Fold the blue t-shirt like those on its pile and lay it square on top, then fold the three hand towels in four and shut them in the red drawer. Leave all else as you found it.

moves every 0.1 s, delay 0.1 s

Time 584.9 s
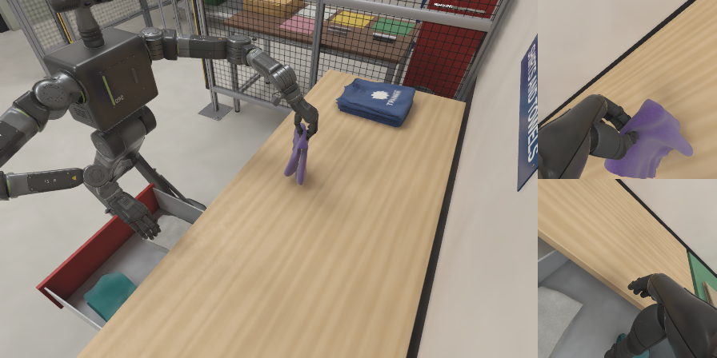C546 R394719411500600500588500453096t515488623i521606624m504606625r487607622l472603603e306644387 L531687489496600502410496544001t522457622i522438627m505444626r487450622l472449609e468641566

hold
hold
hold
hold
hold
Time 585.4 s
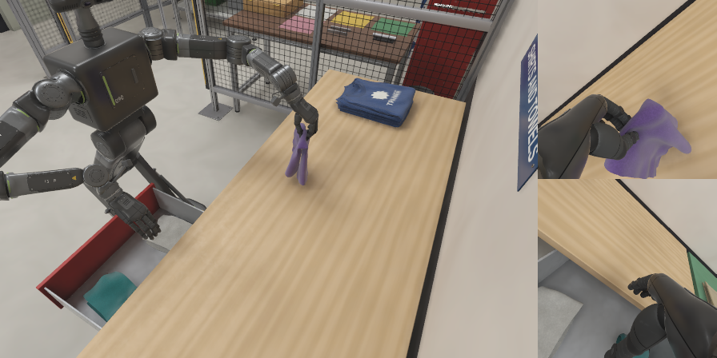C546 R394719411500600500588500453096t515488623i521606624m504606625r487607622l472603603e306644387 L530687489496600502410496544001t522457622i523438627m505444626r487450622l472449609e468641566

hold
hold
hold
hold
hold
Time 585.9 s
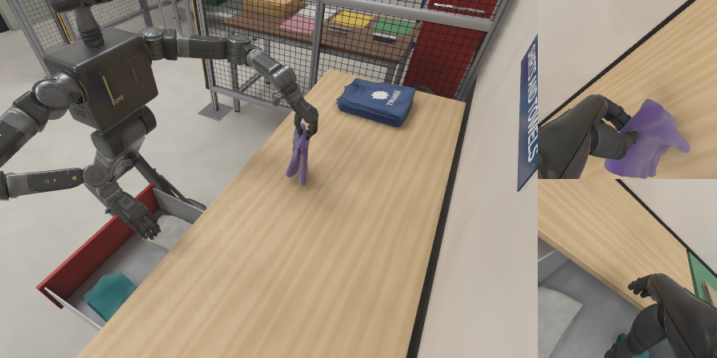C546 R394719411500600500588500453096t515488623i521606624m504606625r487607622l472603603e306644387 L530687489496600502410496544001t522457622i523438627m505444626r487450622l472449609e468641566

hold
hold
hold
hold
hold
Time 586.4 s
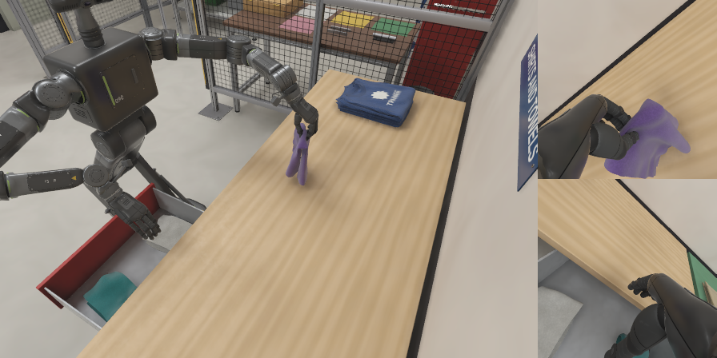C546 R394719411500600500588500453096t515488623i521606624m504606625r487607622l472603603e306644387 L530687489496600502410496544001t522457622i523438627m505444626r487450622l472449609e468641566

hold
hold
hold
hold
hold
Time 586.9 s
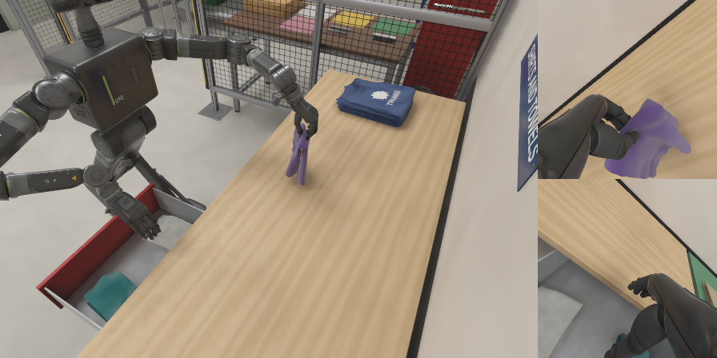C546 R394719411500600500588500453096t515488623i521606624m504606625r487607622l472603603e306644387 L530687489496600502410496544001t522457622i523438627m505444626r487450622l472449609e468641566

hold
hold
hold
hold
hold
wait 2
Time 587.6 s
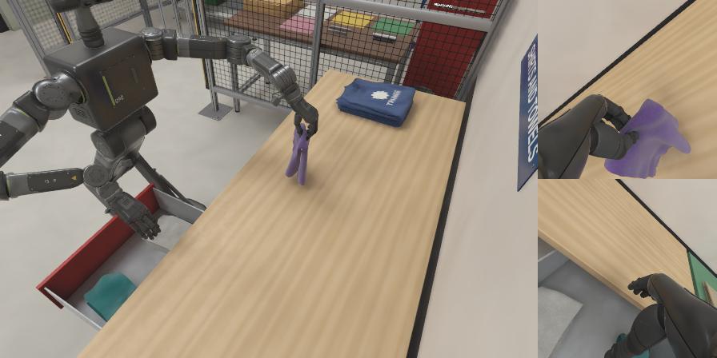C546 R394719411500600500588500453096t515488623i521606624m504606625r487607622l472603603e306644387 L530687489496600502410496544001t522457622i523438627m505444626r487450622l472449609e468641566

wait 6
B500496500
B499488500
B498478500
B496468501
B496458501
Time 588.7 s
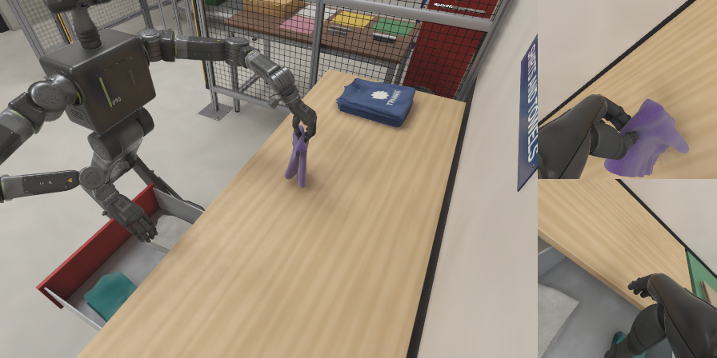C546 R391719407499600500588500453096t515488623i521606624m504606625r487607622l472603603e303644383 L528688485496600502410496544001t522457622i523438627m505444626r487450622l472449609e466641562

B495451501
B495446500
B494442500
B494440501
B494440501
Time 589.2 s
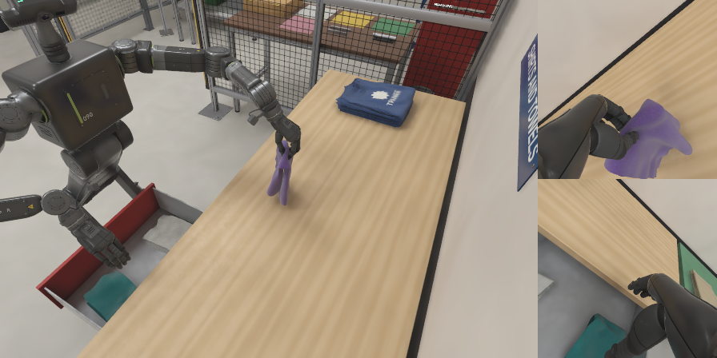C546 R374719383500600500589500453096t515488623i521606624m504606625r487607622l472603603e288644361 L511688461496600502410496544001t522457622i523438627m505444626r487450622l472449609e451641540

B494441501
B494443501
B495447501
B495454500
B496462500
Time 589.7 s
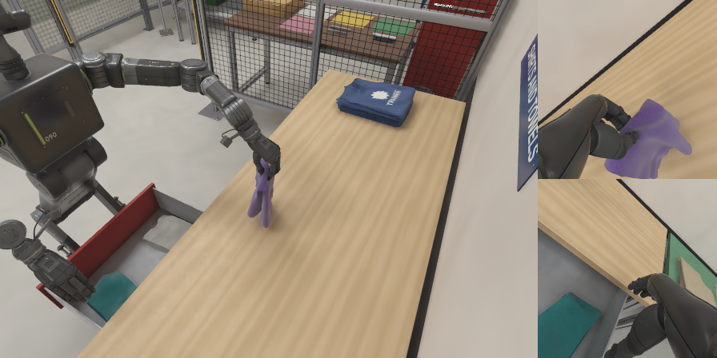C546 R358719357500600500589500454096t515488623i521606624m504606625r487607622l472603603e272644335 L494687436496600502410496543001t522457622i523438627m505444626r487450622l472449609e433641515

B497471500
B498481501
hold
hold
hold
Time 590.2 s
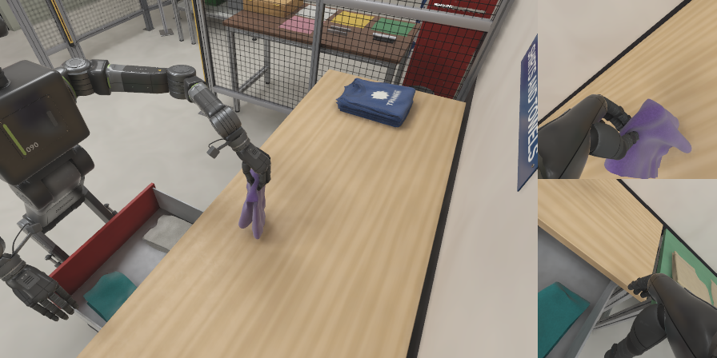C546 R351719348500600500589500454096t515488623i521606624m504606625r487607622l472603603e264645324 L488687427496600502410496543001t522457622i523438627m505444626r487450622l472449609e425641504

hold
hold
hold
hold
hold
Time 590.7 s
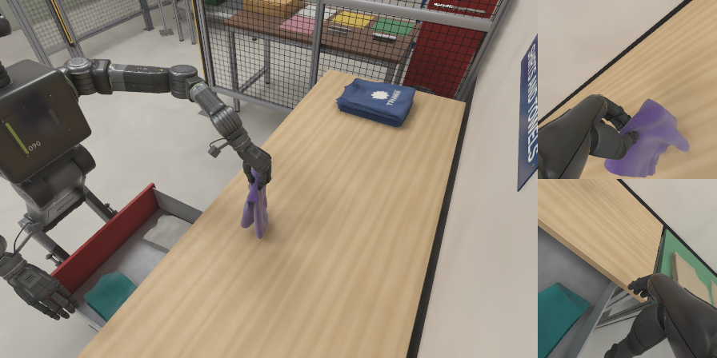C546 R352719349500600500589500454096t515488623i521606624m504606625r487607622l472603603e264644324 L488687427496600502410496543001t522457622i523438627m505444626r487450622l472449609e425641504

hold
hold
hold
hold
hold
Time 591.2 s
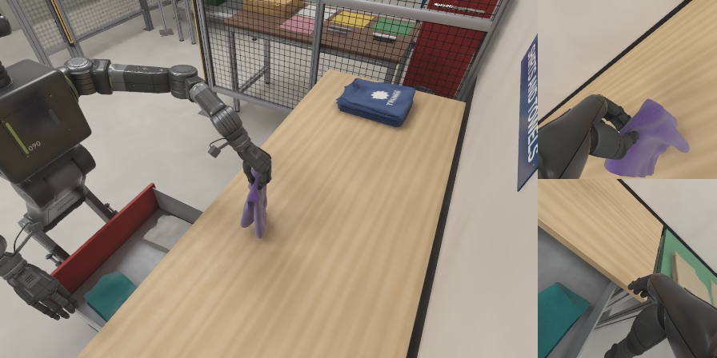C546 R352719349500600500589500454096t515488623i521606624m504606625r487607622l472603603e264644324 L488687427496600502410496543001t522457622i523438627m505444626r487450622l472449609e425641504

hold
hold
hold
hold
hold
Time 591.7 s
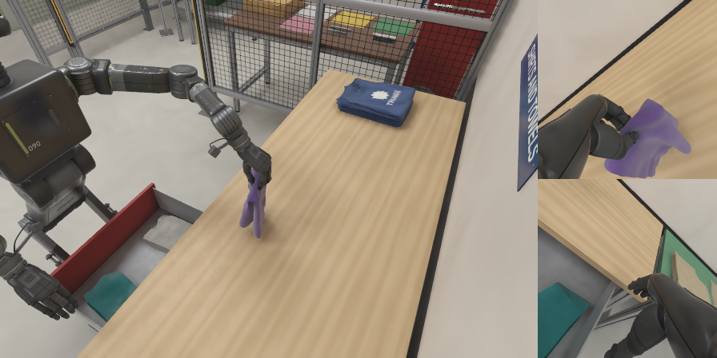C546 R352719349500600500589500454096t515488623i521606624m504606625r487607622l472603603e264644324 L488687427496600502410496543001t522457622i523438627m505444626r487450622l472449609e425641504

hold
hold
L489499496
L479499490
L473499488
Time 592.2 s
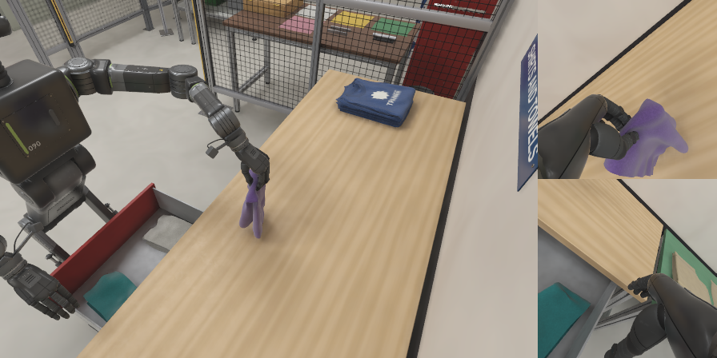C546 R352719349500600500589500454096t515488623i521606624m504606625r487607622l472603603e264644324 L485687426496600502410496543001t522457622i523438627m505444626r487450622l472449609e425641504

L472498488500501501500
L471498488
L470499487
L468499487
L468499488501501501500
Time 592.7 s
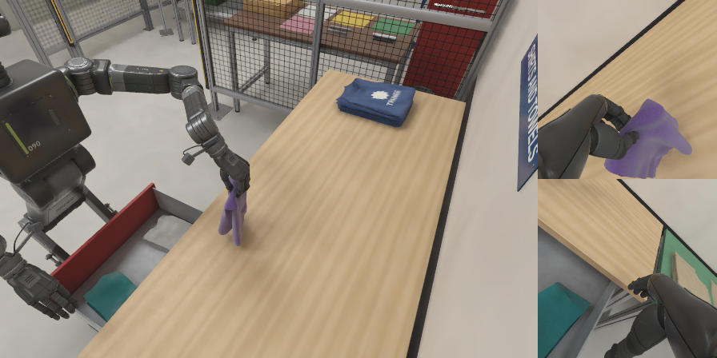C546 R352719349500600500589500454096t515488623i521606624m504606625r487607622l472603603e264644324 L470687419496600502410495544001t522457622i523438627m505444626r487450622l472449609e425642504

L467499488e501496494
L466499488
L466499489
L465499490500501501500
L465500491
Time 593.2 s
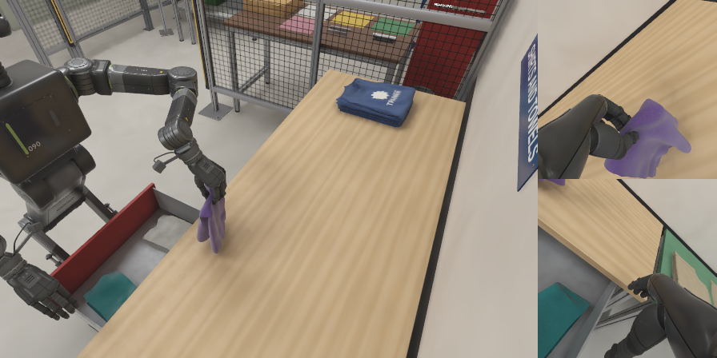C546 R352719349500600500589500454096t515488623i521606624m504606625r487607622l472603603e264644324 L452687412495600503411494545001t522457622i523438627m505444626r487450622l472449609e425642502

L465499492
L464500493500501501500
L465499494
L465499495501501501500
L465500496
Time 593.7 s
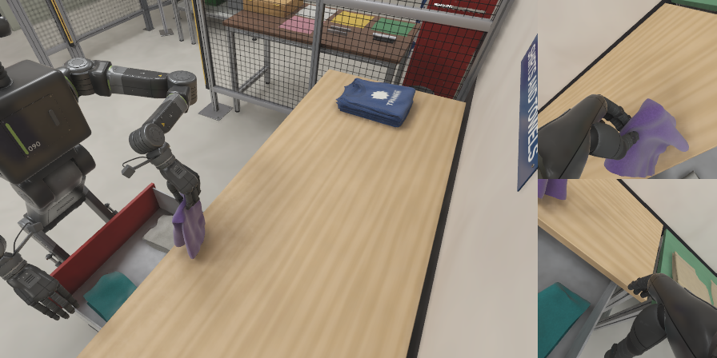C546 R352719349500600500589500454096t515488623i521606624m504606625r487607622l472603603e264644324 L433688407494600503411493546001t522458622i523438627m505444626r487451622l472449609e425643497

L466500497e499499488
L466500498500501501500e499499488
L467500499500501502500e499500489
L467501500
L467501501501500502500
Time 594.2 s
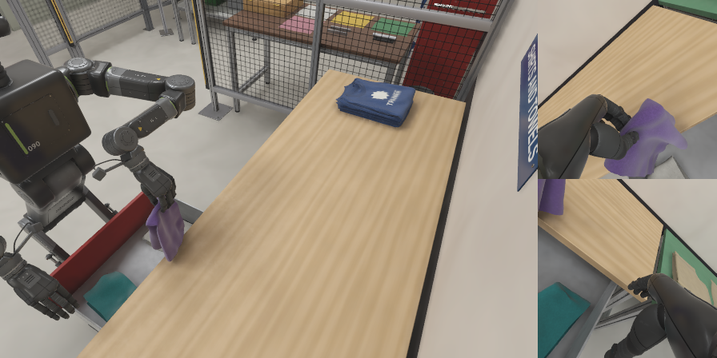C546 R352719349500600500589500454096t515488623i521606624m504606625r487607622l472603603e264644324 L415688406492600504412491547001t522458623i523438627m505444626r487451622l472449609e425644491

L468505501502500503500
L469508502502500504500
L469510503502500504500
L470512504502500504500
L471514505502501504500
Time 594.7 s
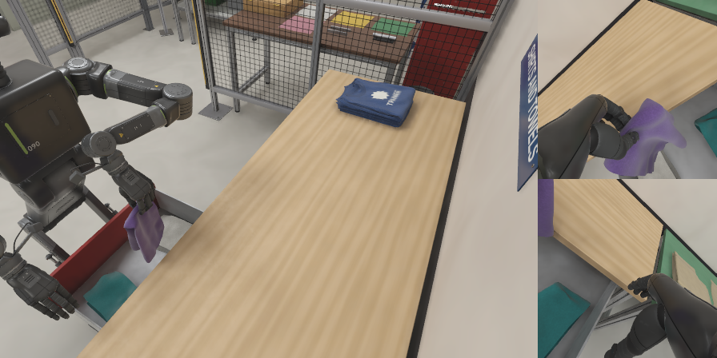C546 R352719349500600500589500454096t515488623i521606624m504606625r487607622l472603603e264644324 L398692406487599507413485546001t522458623i523439627m505444626r487451622l472449609e423647483

L472515505502501503500e495510488
L473515505502500503500e495510488
L474515505502500503500e494511488
L475515506502500503500t500463477m499514493e496504489
L477514507501500503500e498498491
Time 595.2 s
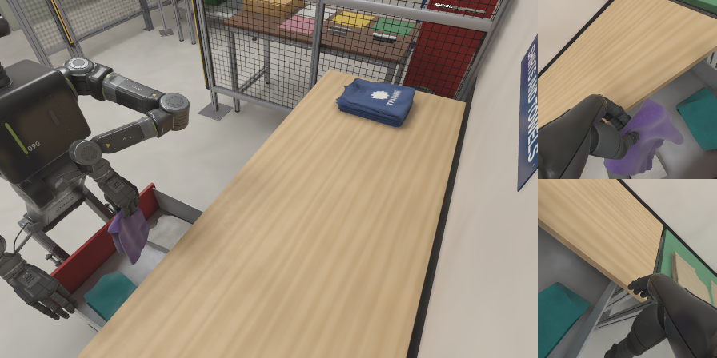C546 R352719349500600500589500454096t515488623i521606624m504606625r487607622l472603603e264644324 L382701409482598510414479546001t522458623i523439627m505445626r487451622l472449609e420653477

L480512507501500503500i497529487e497501492
L488507504t500462477r500501500e498503495
L496502502
hold
Li499530487
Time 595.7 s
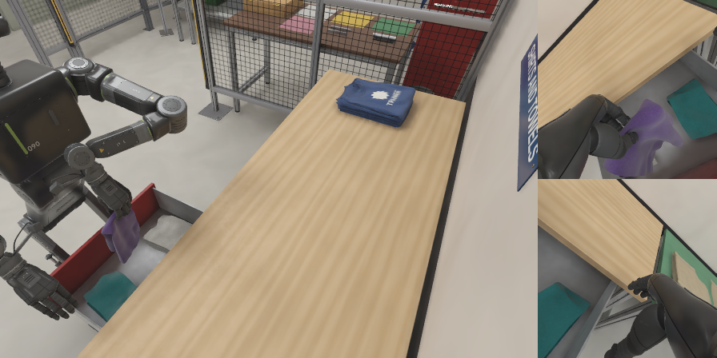C546 R352719349500600500589500454096t515488623i521606624m504606625r487607622l472603603e264644324 L375705411479597512414476546001t521458623i520439627m501446626r487451622l472449609e419654474

Lm504513493l500501500
hold
hold
Lm499514493
hold
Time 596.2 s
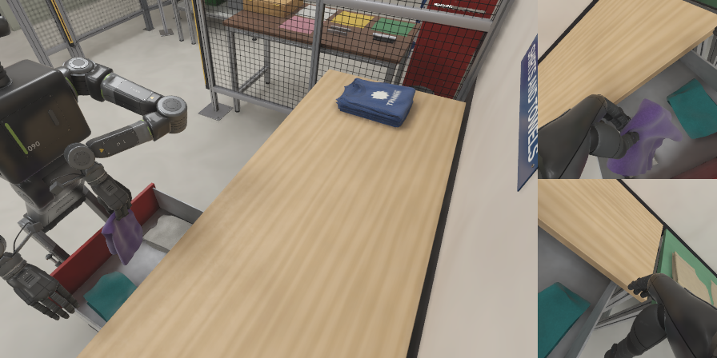C546 R352719349500600500589500454096t515488623i521606624m504606625r487607622l472603603e264644324 L375705411479597512414476546001t522458623i521439627m507446626r487451622l472450609e419654474

hold
Lt501461476i499530486r500501500
hold
hold
hold
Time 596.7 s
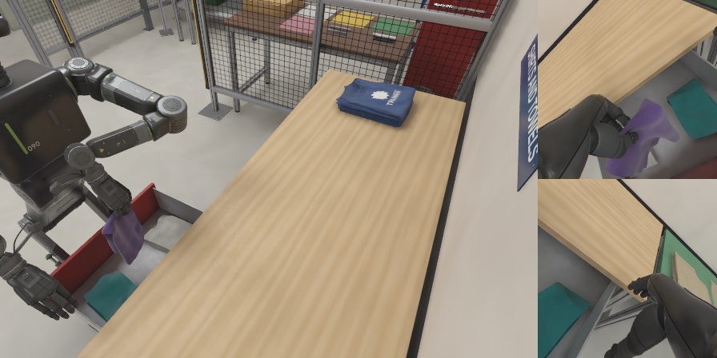C546 R352719349500600500589500454096t515488623i521606624m504606625r487607622l472603603e264644324 L376705411479597512414476546000t521458623i520439627m501447625r487452622l472450609e419654474

hold
hold
hold
hold
hold
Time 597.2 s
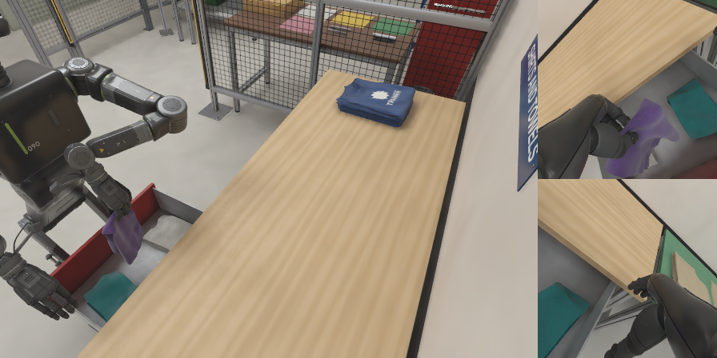C546 R352719349500600500589500454096t515488623i521606624m504606625r487607622l472603603e264644324 L376705411479597512414476546000t521458623i520439627m501447625r487452622l472450609e419654474

hold
hold
hold
hold
hold
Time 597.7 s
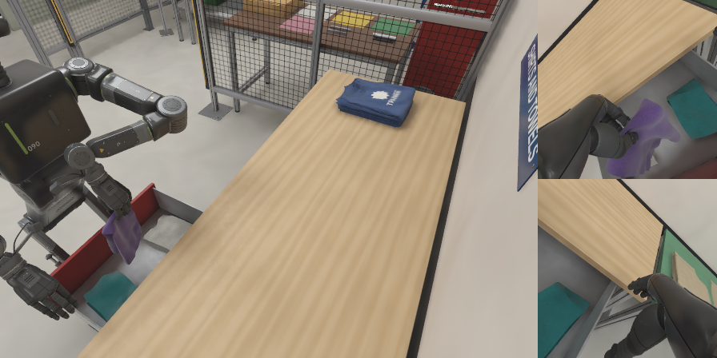C546 R352719349500600500589500454096t515488623i521606624m504606625r487607622l472603603e264644324 L376705411479597512414476546000t521458623i520439627m501447625r487452622l472450609e419654474

hold
hold
hold
hold
hold
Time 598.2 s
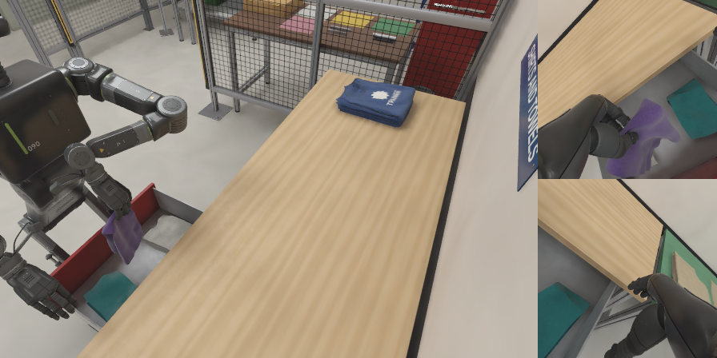C546 R352719349500600500589500454096t515488623i521606624m504606625r487607622l472603603e264644324 L376705411479597512414476546000t521458623i520439627m501447625r487452622l472450609e419654474

hold
hold
hold
hold
hold
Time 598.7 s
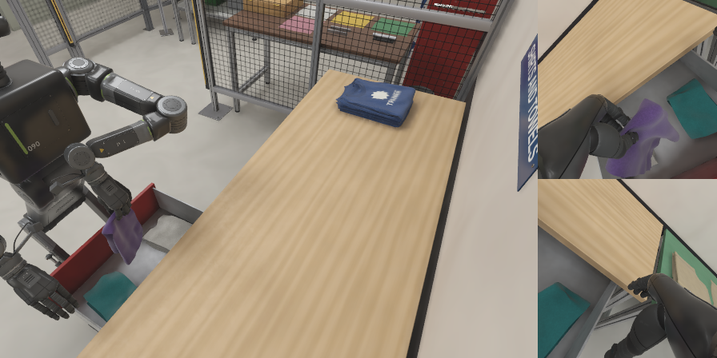C546 R352719349500600500589500454096t515488623i521606624m504606625r487607622l472603603e264644324 L376705411479597512414476546000t521458623i520439627m501447625r487452622l472450609e419654474

L493505505500500501500
L485511509
L481514512501500502500
L481514511501500502500
L484515510501500502500
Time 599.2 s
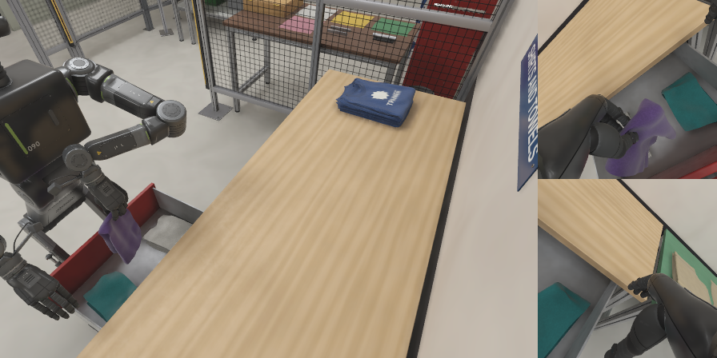C546 R352719349500600500589500454096t515488623i521606624m504606625r487607622l472603603e264644324 L369710414476596512415473546000t521458623i520439627m501447625r487452622l472450609e418658474

L484516510501500502500
L486517509501500502500
L487518509502500502500
L489519508502500503500e495511500
L490520506501500503500e496510501
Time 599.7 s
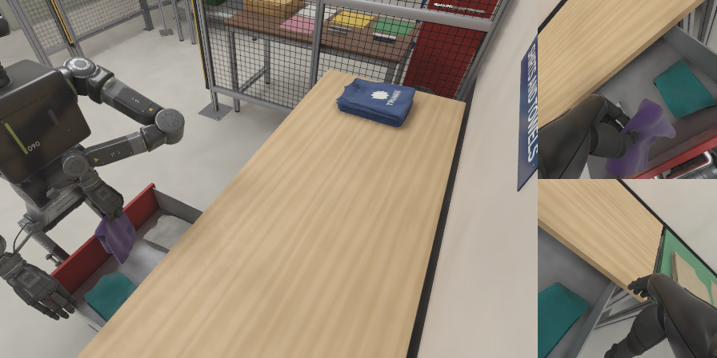C546 R352719349500600500589500454096t515488623i521606624m504606625r487607622l472603603e264644324 L361719419473595515416469545000t521458623i520439627m501447625r487452622l472450609e415665473

L493520505501500503500
L494520505501500503500
L496521503501499503500
L498522502501499503500
L501522501501500503500
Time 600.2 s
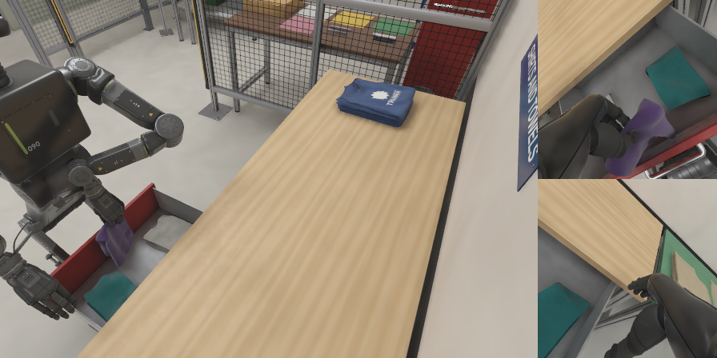C546 R352719349500600500589500454096t515488623i521606624m504606625r487607622l472603603e264644324 L357731421468593517418464544000t521458623i520439627m501447625r487452622l472450609e412671475

L504523499502500503500
L509524497502500503500e499504504
L512524495502500504500e500502505
L514523494501500504500e499503505
L514522493501500504500e498504503
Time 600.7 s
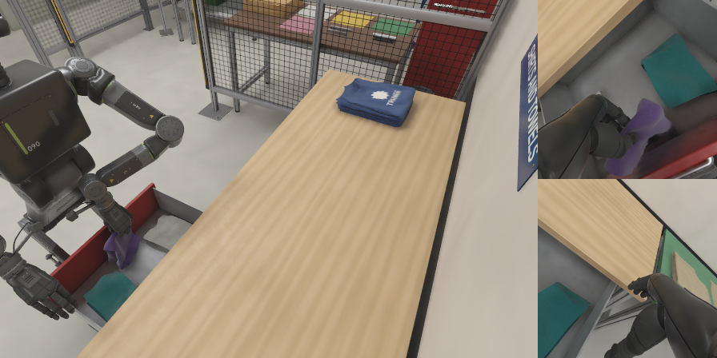C546 R352719349500600500589500454096t515488623i521606624m504606625r487607622l472603603e264644324 L361744419462590520420457543000t521458623i520439627m501448625r487452622l472450609e411675478

L515522493501500503500e498504501
L515521492501500503500
L515520492501500503500
L516518492501499503500
L517518492501499503500
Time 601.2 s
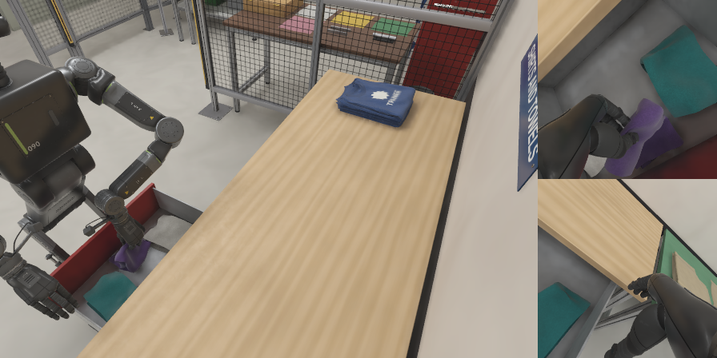C546 R352719349500600500589500454096t515488623i521606624m504606625r487607622l472603603e264644324 L368755415457587523423451542000t521459624i520439627m501448625r487452622l472450609e410677479

L517518492502500503500
L516517492501500503500
L516516492501500502500
L516516493501500502500
L516515492
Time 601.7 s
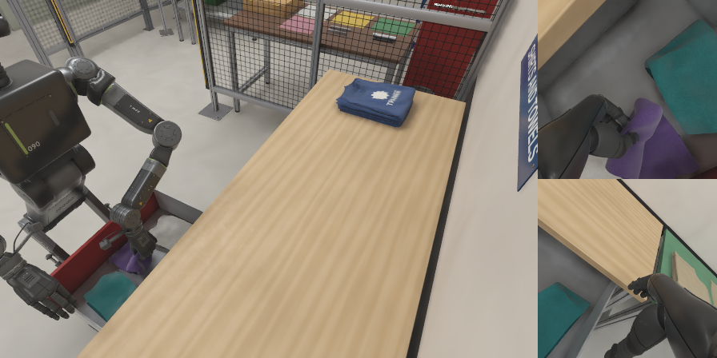C546 R352719349500600500589500454096t515488623i521606624m504606625r487607622l472603603e264644324 L377765410453584525426446540000t521459624i520440627m501448625r487452622l472450609e408679477

L515515493500500501500e495502491
L515514493500500501500
L515513493501499501500
L514512493501499502500
L513511493
